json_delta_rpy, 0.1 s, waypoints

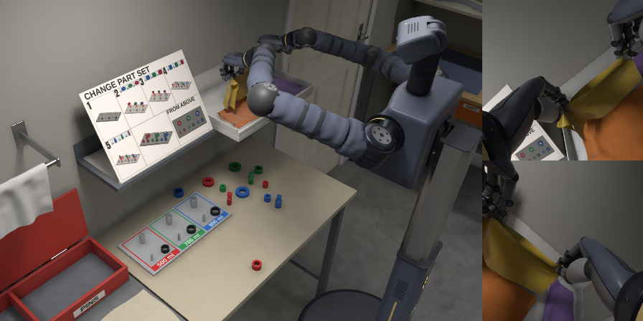R 695 -93 536, 44 9 -90, 88 17 44, 0, tips 16 40 124, 21 51 126, 4 47 125, -12 47 122, -27 49 110. L 678 85 539, 31 -4 -95, -94 13 -31, 0, tips 15 -45 122, 22 -56 126, 5 -54 125, -13 -48 122, -27 -50 109. Base. Camera -315 1376 1431, 46 -64 -62, -79 -61 4

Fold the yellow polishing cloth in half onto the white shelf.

{"right": {"position": {"x": 53.3, "y": -0.6, "z": -7.5}, "rotation": {"roll": 0.0, "pitch": -0.8, "yaw": 1.8}, "thumb": {"thumb_x": 5.3, "thumb_y": 38.9, "thumb_z": -22.7}, "index": {"index_x": -3.5, "index_y": -25.0, "index_z": -12.6}, "middle": {"middle_x": 0.7, "middle_y": -12.0, "middle_z": -7.2}, "ring": {"ring_x": 0.0, "ring_y": -0.1, "ring_z": 0.0}, "little": {"little_x": 0.1, "little_y": 0.0, "little_z": 0.0}}, "left": {"position": {"x": 58.8, "y": 0.3, "z": -5.0}, "rotation": {"roll": 0.0, "pitch": 0.9, "yaw": -1.5}, "thumb": {"thumb_x": 5.4, "thumb_y": -32.1, "thumb_z": -19.0}, "index": {"index_x": -2.9, "index_y": 22.7, "index_z": -10.4}, "middle": {"middle_x": 0.2, "middle_y": 11.0, "middle_z": -5.7}, "ring": {"ring_x": 0.0, "ring_y": -0.8, "ring_z": 0.0}, "little": {"little_x": 0.4, "little_y": -0.7, "little_z": 0.0}}}
